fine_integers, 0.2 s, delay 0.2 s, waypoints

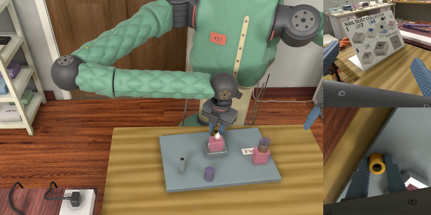R 476 41 33, 1 0 -100, 32 95 0, 24. L 637 329 302, 92 -38 -7, -39 -88 -28, 110. Camera 1243 114 841, -69 -25 -68, -33 94 -1
47615,4128,3347,5026,30939,32,2416,63701,32867,30209,21181,-7550,20899,11000

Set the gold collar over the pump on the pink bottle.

47600,4142,3325,5156,31022,103,2025,63748,32881,30176,21178,-7562,20913,11000
